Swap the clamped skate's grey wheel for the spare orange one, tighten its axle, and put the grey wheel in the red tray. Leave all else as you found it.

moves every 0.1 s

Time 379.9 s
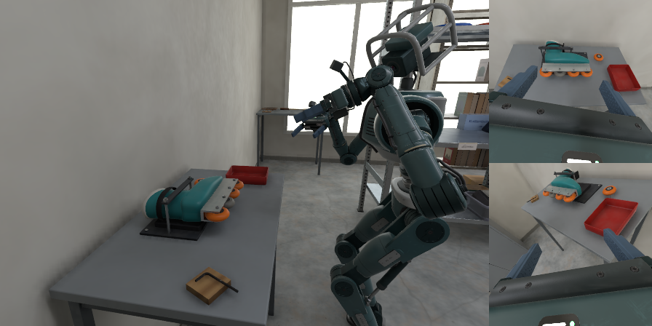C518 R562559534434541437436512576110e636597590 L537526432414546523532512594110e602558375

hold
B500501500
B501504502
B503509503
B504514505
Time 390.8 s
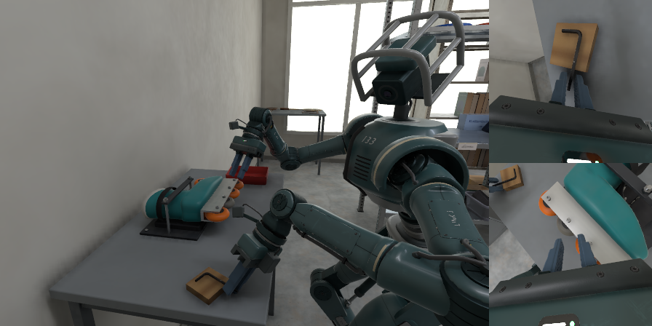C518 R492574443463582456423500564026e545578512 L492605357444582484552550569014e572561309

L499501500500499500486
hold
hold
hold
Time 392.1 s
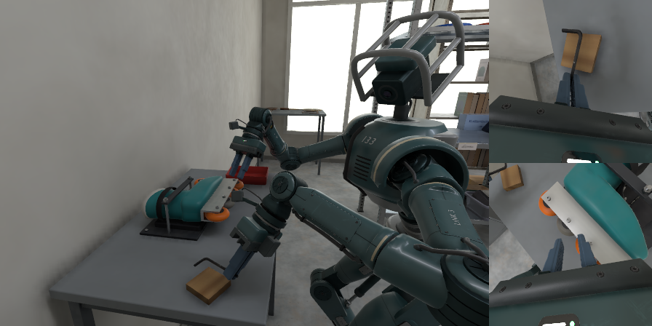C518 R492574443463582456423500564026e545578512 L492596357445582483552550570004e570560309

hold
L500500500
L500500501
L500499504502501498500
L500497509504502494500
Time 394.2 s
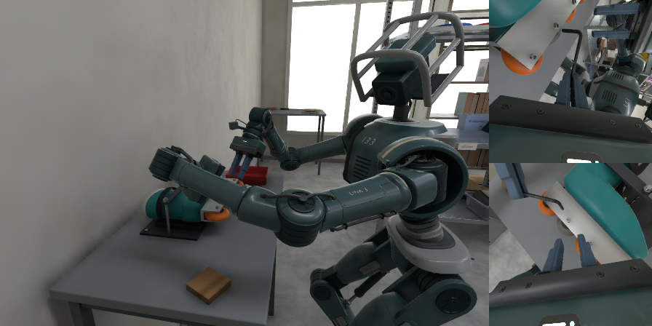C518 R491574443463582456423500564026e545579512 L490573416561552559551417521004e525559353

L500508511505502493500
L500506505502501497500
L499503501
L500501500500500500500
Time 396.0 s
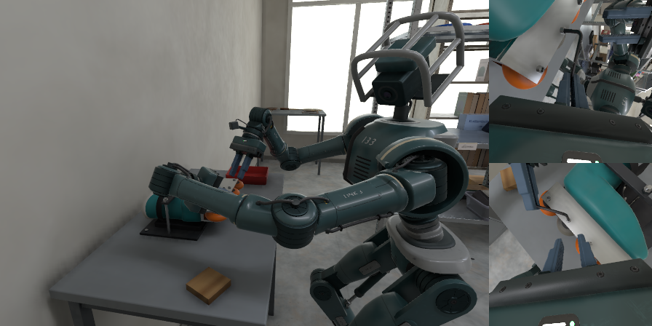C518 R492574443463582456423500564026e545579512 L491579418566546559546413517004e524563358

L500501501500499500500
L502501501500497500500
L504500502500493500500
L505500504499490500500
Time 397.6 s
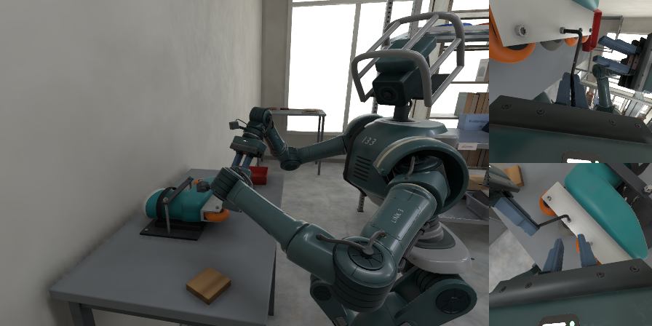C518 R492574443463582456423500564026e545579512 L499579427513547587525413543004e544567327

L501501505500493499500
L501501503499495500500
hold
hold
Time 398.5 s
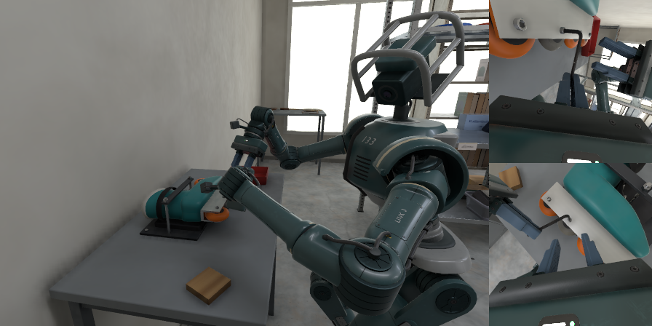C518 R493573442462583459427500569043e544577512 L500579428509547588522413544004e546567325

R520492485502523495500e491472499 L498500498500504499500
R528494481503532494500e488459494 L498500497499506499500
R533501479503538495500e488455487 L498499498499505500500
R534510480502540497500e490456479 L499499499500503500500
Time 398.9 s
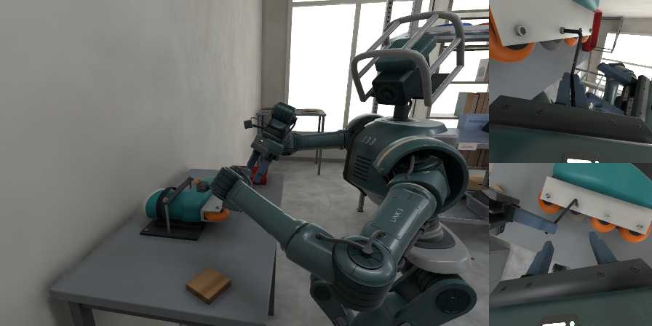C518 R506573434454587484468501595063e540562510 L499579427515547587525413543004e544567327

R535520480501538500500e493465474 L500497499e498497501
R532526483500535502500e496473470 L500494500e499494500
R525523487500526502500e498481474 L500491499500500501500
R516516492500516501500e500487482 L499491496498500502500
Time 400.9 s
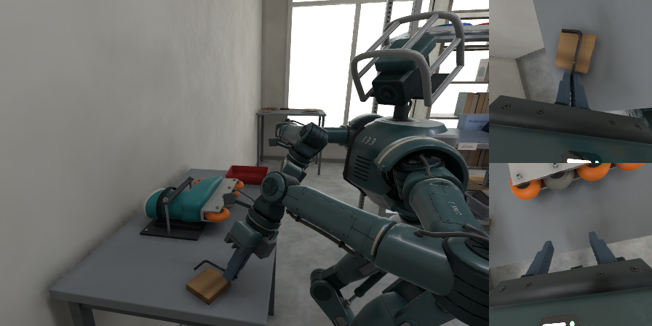C518 R519584427451587508517500599063e538548496 L492598358452587490556539574004e570554309

L500505496
hold
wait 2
L499501500
L499504500501500501500
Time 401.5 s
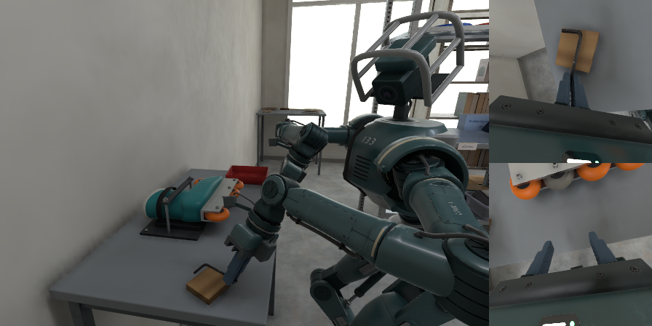C518 R519584427451587508517500599063e538548496 L492599357453587489556539573004e570554309

L500509500
L501511500501500501500
L500511501
L500510500
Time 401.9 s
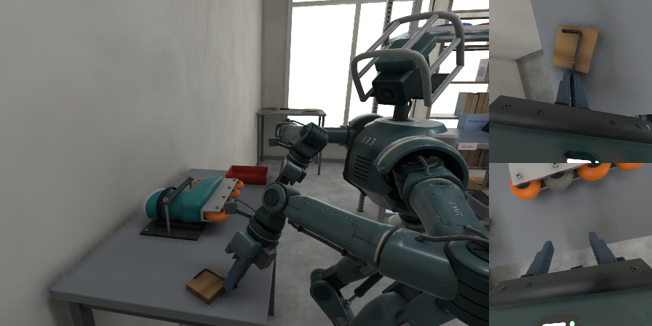C518 R519584427451587508517500599063e538548496 L492603358451587490555539574004e571555309

L500508500
L500506500
L500505500
hold
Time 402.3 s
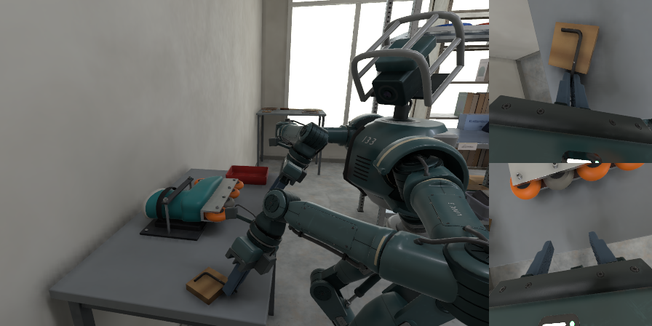C518 R520584427451587508517500599063e538547496 L492606358450586491555539574004e571555309

L500503500
L500503500500500499510
hold
hold
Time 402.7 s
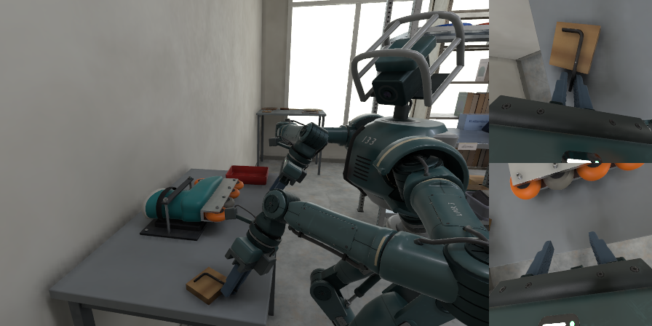C518 R520584427451587508517500599063e538548496 L492606357451586490554539574013e571555309

L501503502501501499500
hold
hold
L502501502
L503499502500501499500
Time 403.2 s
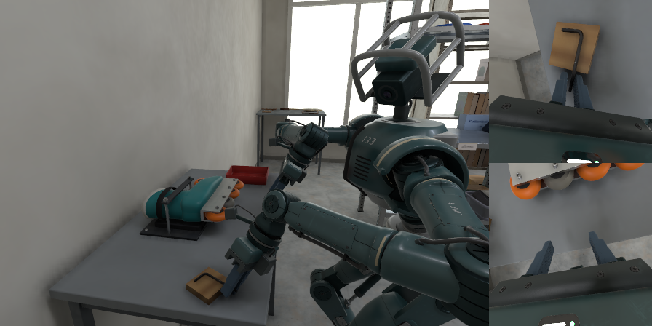C518 R519584427451587508517500599063e538548496 L492606357451587491555539574013e571555308

L504494503499503498500
L503488504497507498504
L500485508493515496500
L497484511488523493500
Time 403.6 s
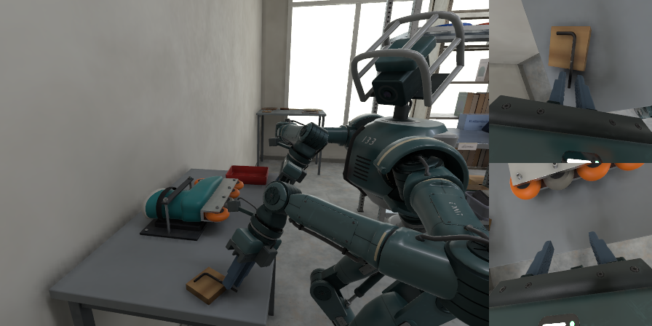C518 R520584427451587508517500599063e538548496 L493601359453588492565541564018e570555309

L493483514485532491500e477499509
L491483517484538489500
L491483521483541489500
L491484524484543489500
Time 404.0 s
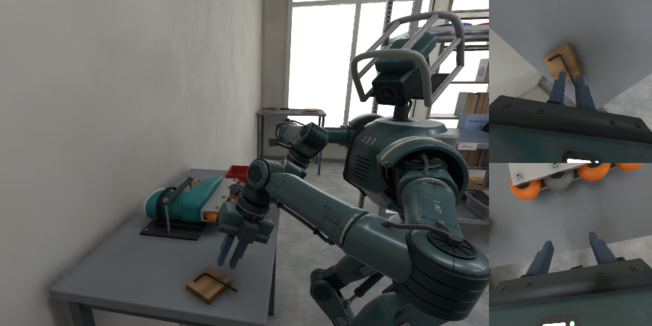C518 R520584427451587509517500599063e538548496 L489594367463593494592538510018e559555314

L491484527486543489500
L492485530487543490500
L493486534488544490500
L494487538489545490500
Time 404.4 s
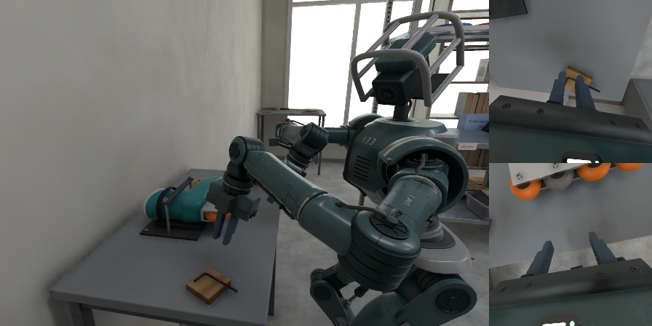C518 R519584427451587509517500599063e538548496 L486587380474597496581519445018e544553324

L495488542491545491500e469490532
Re500500500 L496489546492545491500e471488536
L496490549494545491500
L497491552495544491500e475485542
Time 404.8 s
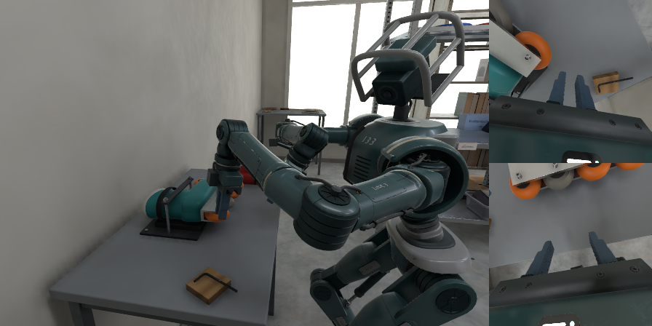C518 R520584427451587509517500599063e538548496 L484582400486599498529502404018e531549340

L497491553496543492500e478481545
L498491554498542493500e482479546
L498495551499539493500e486485545
L499497546500534494500e489493543
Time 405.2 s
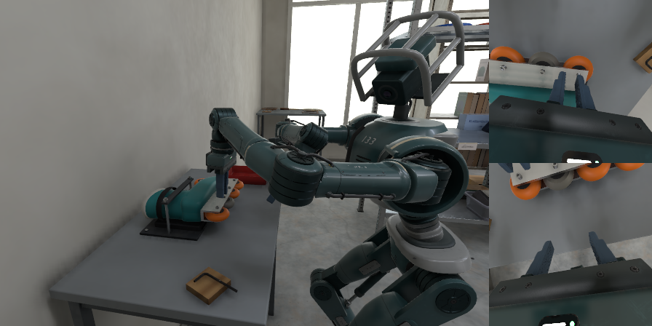C518 R519584427451587509517500599063e538547496 L483579423497600499467498406018e523541361

L500502535500526496500e493499533
L499504524500518497500
L499506512501510499500
L500506504
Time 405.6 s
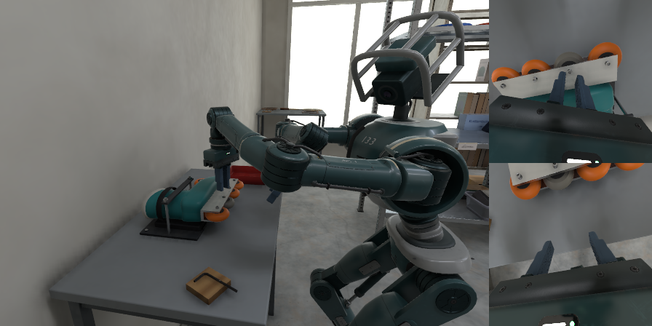C518 R519584427451587508517500599063e538547496 L483580434501600499441500419018e520541372

L500503500500500500500
hold
hold
L500500500
hold
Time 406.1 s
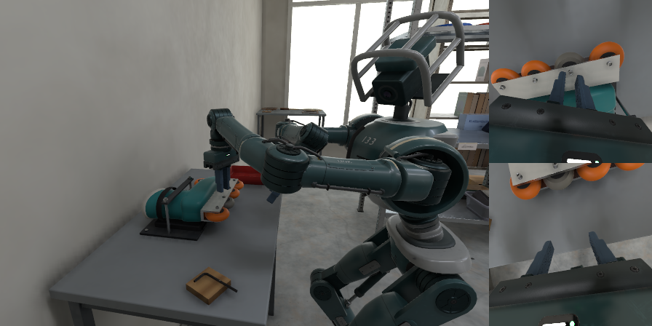C518 R519584427451587508517500599063e538547496 L483581434501600499441500419018e520541372

L500502500
L500504500
L500508500501500501500
L500510500
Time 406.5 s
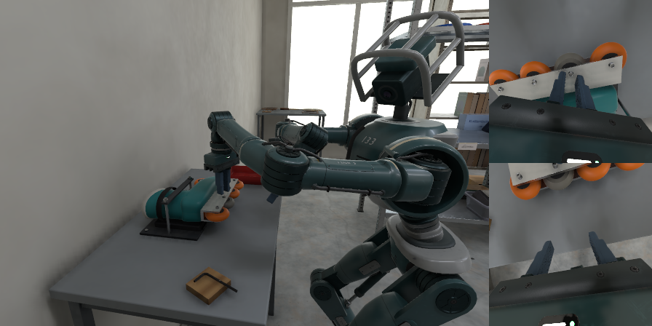C518 R519584427451587508517500599063e538547496 L483584435501600500441501420018e520542371

L500510500501500501500
L500509500
L500506500
L500503500
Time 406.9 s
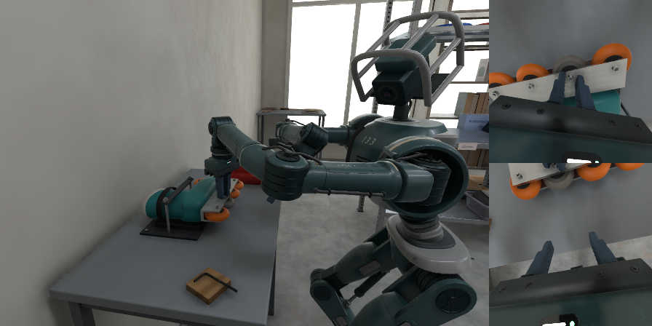C518 R519584427451587508517500599063e538547496 L483587434500600501441501420018e520544370

hold
hold
L500500500500500500482
hold
hold
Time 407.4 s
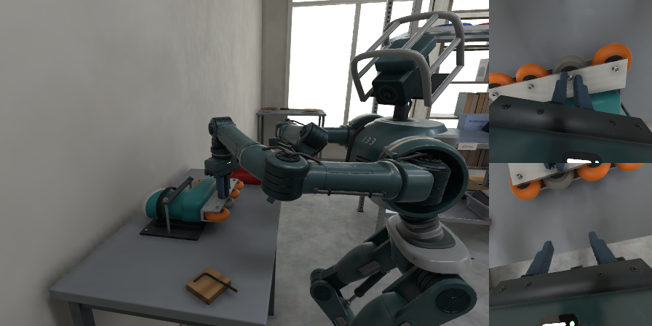C518 R519584427451587508517500599063e538547496 L483587434500600501441501420009e520544370

hold
hold
hold
L500500500500477500500
L500500500500454500500
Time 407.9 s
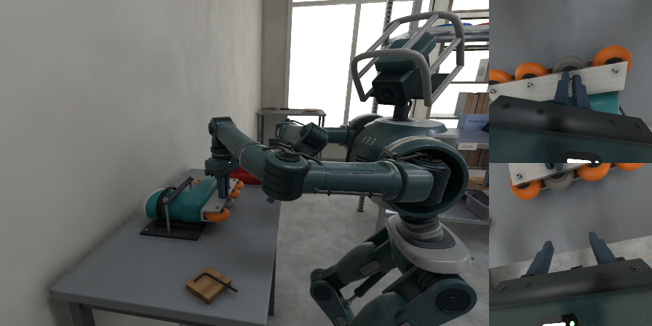C518 R519584427451587508517500599063e538547496 L483587434500600501452501412008e520544370

L500500500500446500500
L500500500500446500500
L500500500501445500500
L500500500501445500500
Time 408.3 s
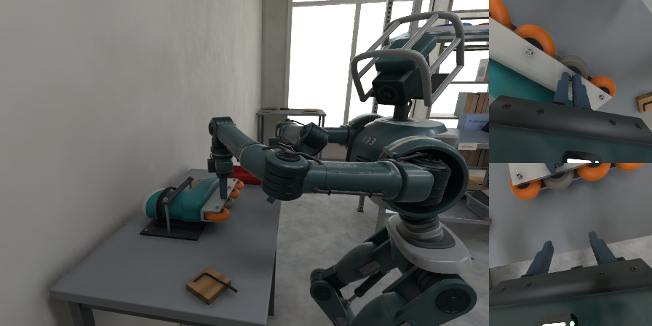C518 R519584427451587508517500599063e538547496 L483587434500600501532501405008e520544370

L500500501500445500500
L500500501500445500500
L500500501501445500500
L500500501501445500500
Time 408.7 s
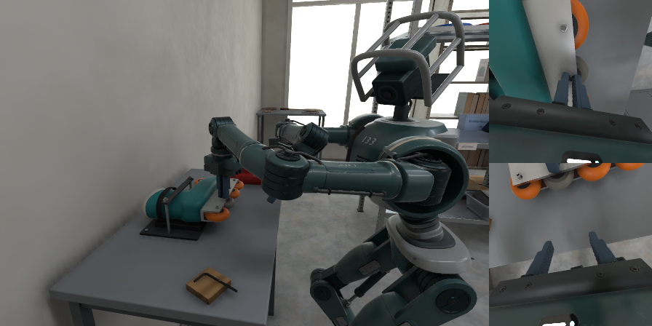C518 R520584427451587508517500599063e538547496 L483587434500600500591500459008e520544370

L500500501501445500500
L500500501501445500500
L500500501501445500500
L499500501500445500500e501495500
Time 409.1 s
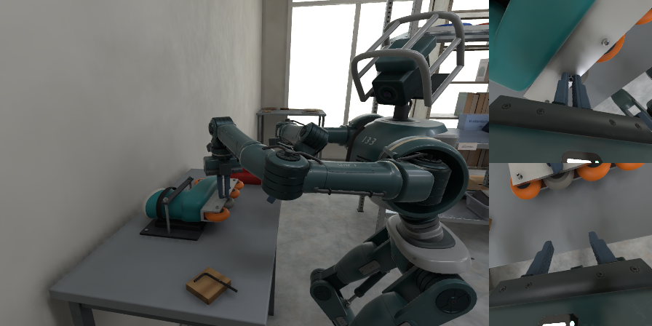C518 R520584427451587509517500599063e538547496 L483587434500600501592500540008e520544370

L499501501500445500500
L499501501501445500500
L499501501501445501500
L499501501500445500500
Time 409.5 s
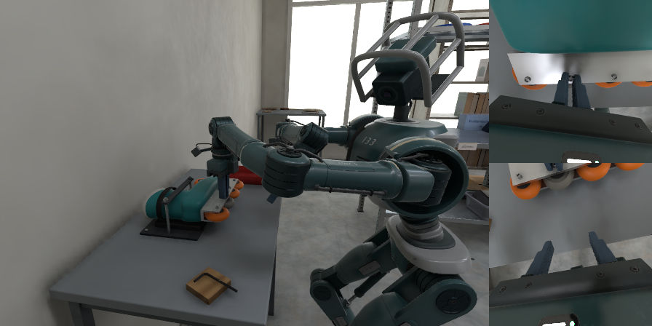C518 R520584427451587509517500599063e538548496 L483587434500600501532499595008e521542369

L499501501500445500500
L499501501500445500500
L499501500501445500500
L499501500500445500500
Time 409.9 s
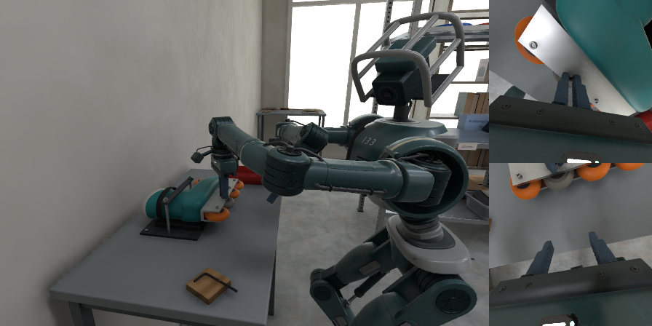C518 R520584427451587508517500599063e538548496 L483587434500600501452499588008e521542370

L499501500500445500500
L499501500500445500500
L499501500500445500500
L499501500500449500500
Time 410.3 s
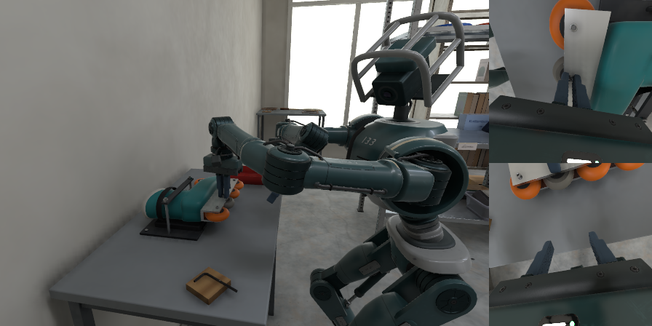C518 R520584427451587508517500599063e538548496 L483587434500600501403500524008e521541370

L499501500500468500500
hold
hold
hold
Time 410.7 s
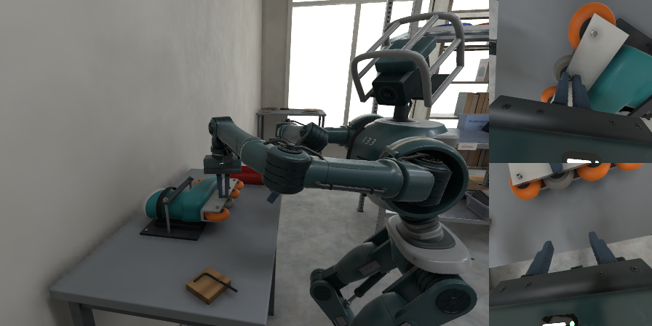C518 R520584427451587508517500599063e538548496 L483587434500600501400500496008e521541370

L500501500500523500510
L500501500500546501509
L500501500500555500500
L500500500500555500500
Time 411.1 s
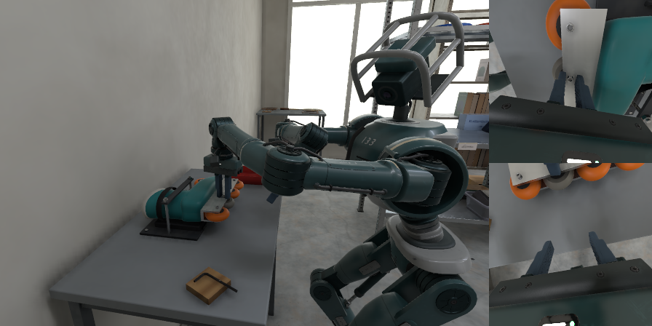C518 R519584427451587508517500599063e538548496 L483587434500600501412500548017e521542370

L500500500500555500500
L500500500500555501500
L500499500500555501500
L500499500500555500500
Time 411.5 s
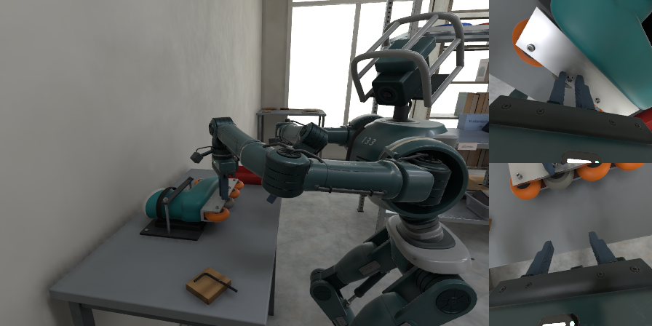C518 R519584427451587508517500599063e538548496 L483587434500600501476499597017e520543369

L500500500499555500500
L500501500499555501500
L500500500500555500500
L500500500500555500500
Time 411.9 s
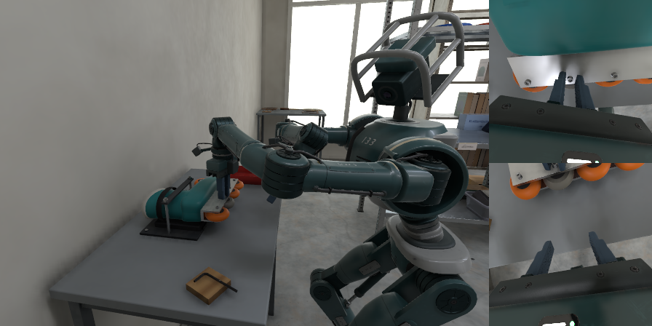C518 R519584427451587508517500599063e538548496 L483587434500600501556500583017e520543370

L500500500500555500500
L500500500500555500500
L499500500500555500500
L500500500500555500500
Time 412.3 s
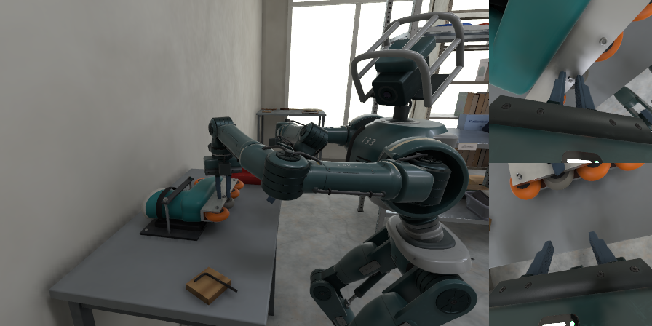C518 R519584427451587508517500599063e538548496 L483587434500600501599500515017e520544370

L500500500500555501500
L500500500500555501500
L500500500499555500500
L500500500499555500500
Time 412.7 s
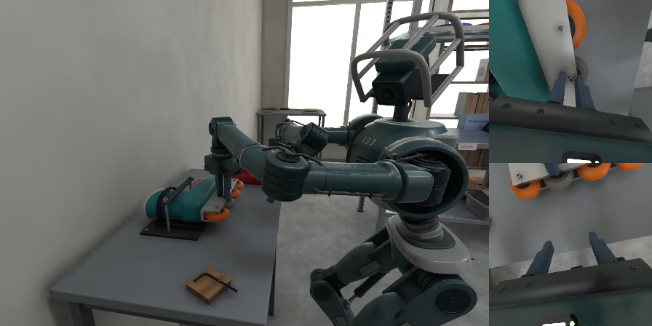C518 R519584427451587508517500599063e538548496 L483587434500600501578501437017e520545370

L500500500500555500500
L500500500500555500500
L500500500500554500500
L500500500500555500500
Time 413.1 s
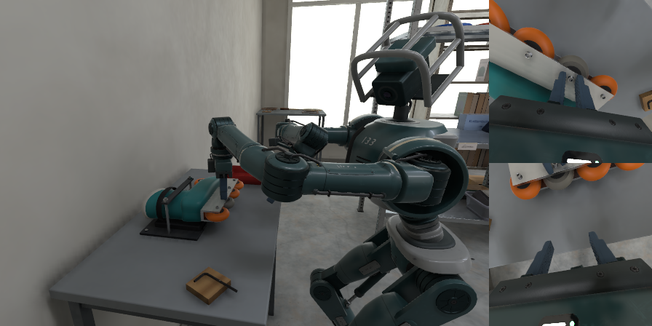C518 R519584427451587508517500599063e538548496 L483587434500600501506501400017e520545370

L500500500500555500500
L500500500499551501500
L500500500499532501500
L500500500500511500500
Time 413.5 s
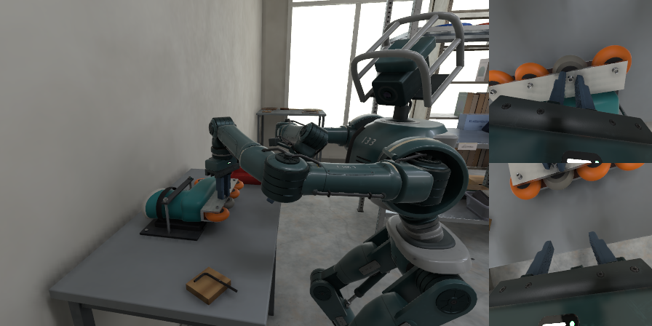C518 R519584427451587508517500599063e538548496 L483587434499600501441500419017e520545370

hold
L500500500500500500483
hold
hold
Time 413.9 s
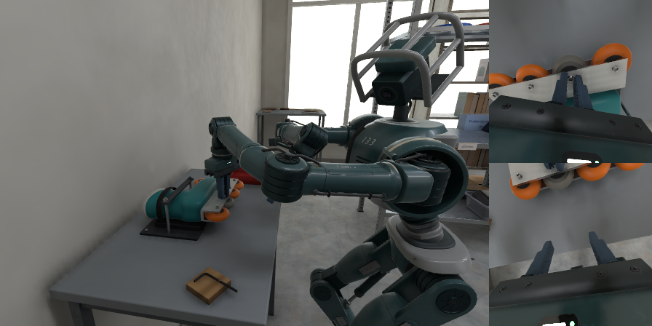C518 R519584427451587508517500599063e538548496 L483587434500600501440500420009e520545370

hold
L500500500500496500500
L500500500500477500500e500496500
L500500500500456500500
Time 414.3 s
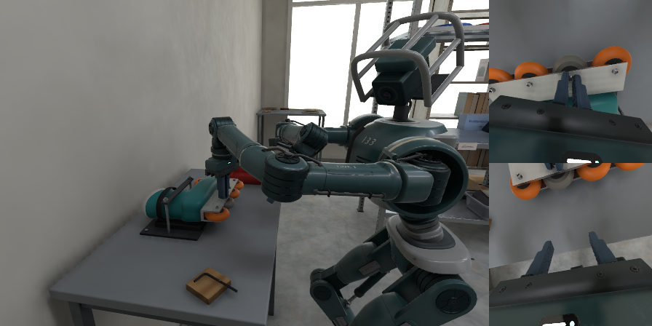C518 R519584427451587509517500599063e538547496 L483587434500600501453500412008e520545370

L500500500501447500500
L500500500501445500500
L500500500500445500500
L500500500500445499500
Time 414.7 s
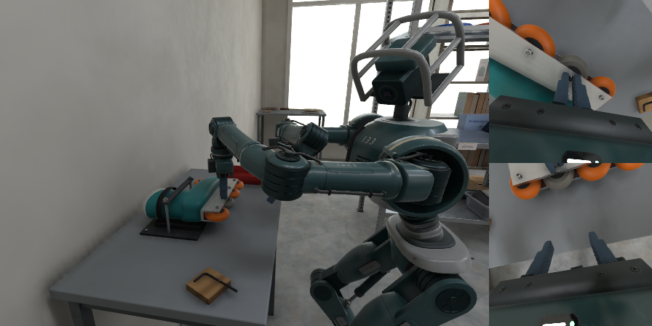C518 R520584427451587509517500599063e538547496 L483587434499600500532500405008e520544370

L500500501501445500500
L500500501501445500500
L500500501501445500500
L500500501501445500500
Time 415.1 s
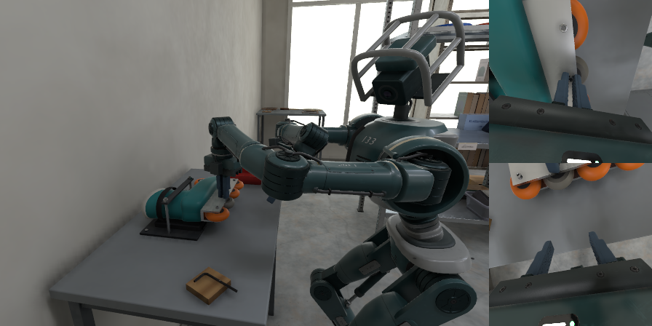C518 R520584427451587508517500599063e538547496 L483587434500600501591500460008e520544370

L500500501500445500500
L500500501500446500500
L499501501501446500500
L499501501501445500500e501497498
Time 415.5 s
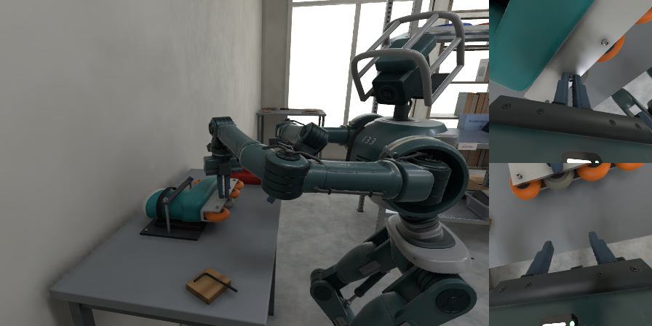C518 R520584427451587509517500599063e538547496 L483587434500600500592500539008e520544370

L499501501501444500500
L499501501500445500500
L499501501500445500500
L499501501500445500500
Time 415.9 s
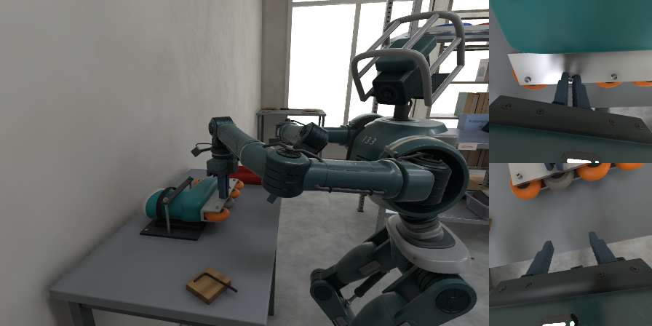C518 R520584427451587509517500599063e538547496 L483587434500600500532500595008e520543370

L499501501501445501500
L499501501501445501500
L499501500500445500500
L499501500500445500500
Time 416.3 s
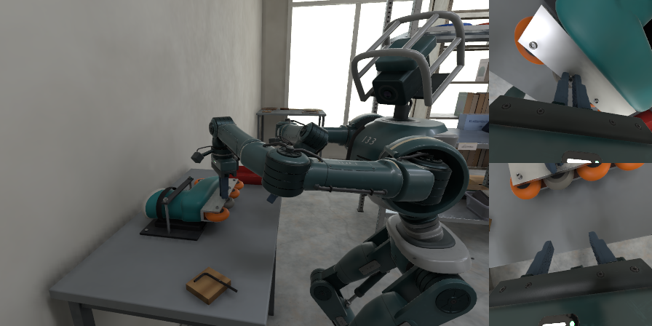C518 R520584427451587508517500599063e538547496 L483587434500600501452499588008e520542370

L499501500501445500500
L499501500501445500500
L499501500500445500500
L499501500500449500500e501494500
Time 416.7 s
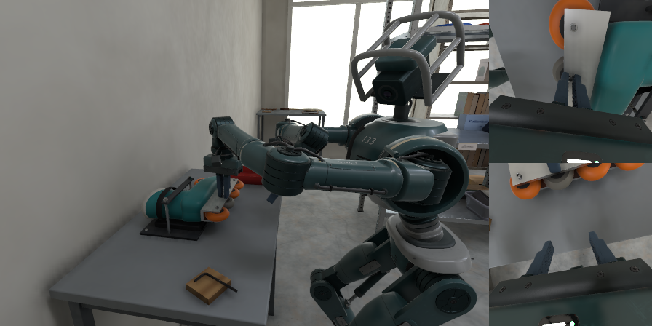C518 R520584427451587508517500599063e538547496 L483587434500600501403500524008e521542370

L499501500500468500500
L499501500500488500500
hold
hold
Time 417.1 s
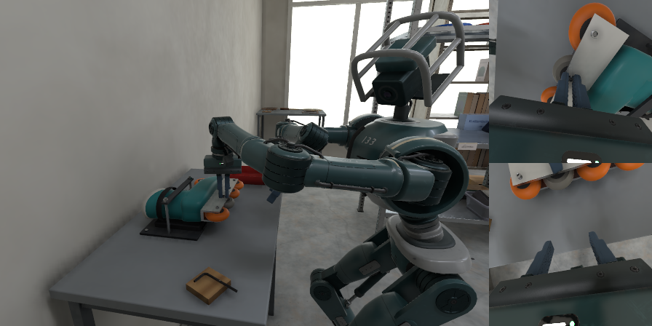C518 R520584427451587508517500599063e538548496 L483587434500600501400500495008e521540370

L500501500500524500510
L500501500500547500509
L499501500500554500500
L500500500500554500500
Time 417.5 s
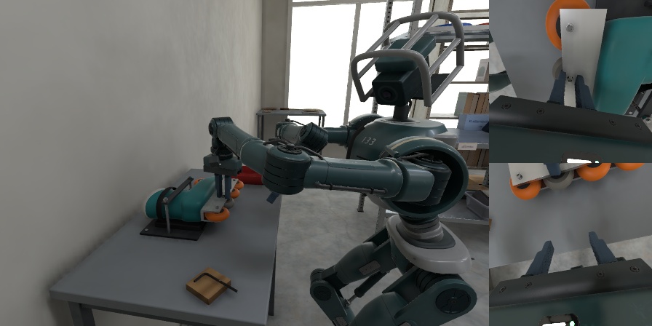C518 R519584427451587508517500599063e538548496 L482587434500600501412500548017e521541369

L500500500500555500500
L500500500500555500500
L500500500499555501500
L500500500499555501500
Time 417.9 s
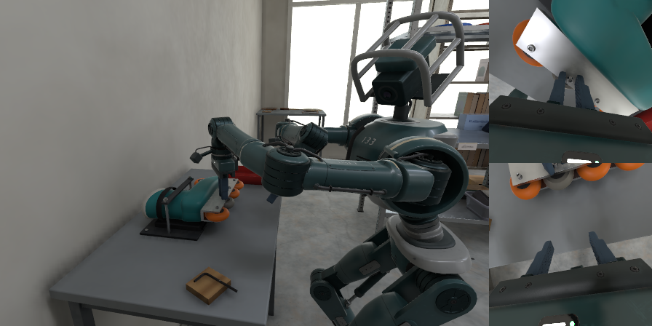C518 R519584427451587508517500599063e538548496 L483587434500600501476499597017e520542370

L500500500500555500500
L500500500500555500500
L500500500500555500500
L500500500500555500500
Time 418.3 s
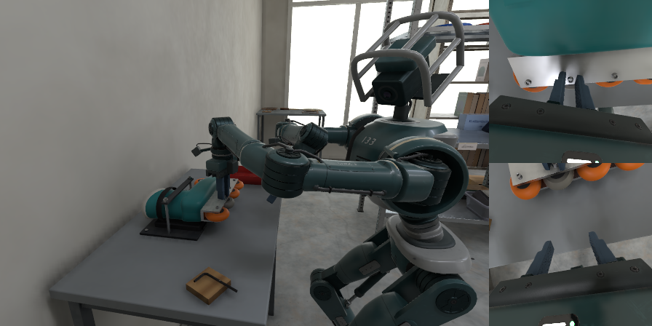C518 R519584427451587508517500599063e538548496 L483587434500600501555500583017e520543370

L500500500500555500500
L500500500500555500500
L500500500500555500500
L500500500500555501500
